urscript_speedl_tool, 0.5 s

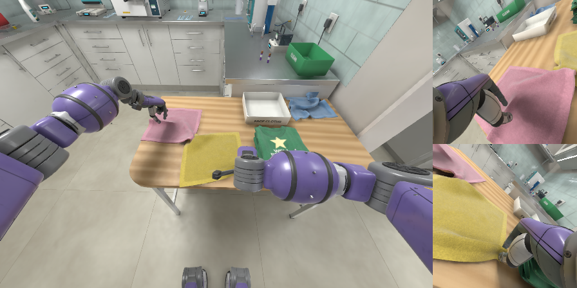R 104 485 276, 15 98 8, 13 -10 99, 0, tips 16 39 123, 17 56 124, 6 45 63, -10 43 56. L -254 453 507, 0 100 0, -58 -1 -82, 8, tips 15 -31 124, 16 -63 125, 6 -44 74, -10 -40 66. Base. Head 0 52. Camera 1308, 0 78 62, 100 0 0

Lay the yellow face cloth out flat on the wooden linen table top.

speedl(in_tool([0.000, 0.000, 0.000, 0.00, 0.00, 0.00]), a=5) # right
rq_move(255) # right
set_thumb([0.000, 0.000, 0.000]) # right
set_index([0.000, 0.000, 0.000]) # right
set_middle([0.000, 0.000, 0.000]) # right
set_ring([0.000, 0.000, 0.000]) # right
speedl(in_tool([0.092, -0.110, 0.020, 0.01, -0.01, -0.14]), a=5) # left
rq_move(232) # left
set_thumb([0.000, 0.000, 0.000]) # left
set_index([0.000, 0.000, 0.000]) # left
set_middle([0.000, 0.000, 0.000]) # left
set_ring([0.000, 0.000, 0.000]) # left
set_base([0.000, 0.000, 0.000])
set_head([0.00, 0.00])
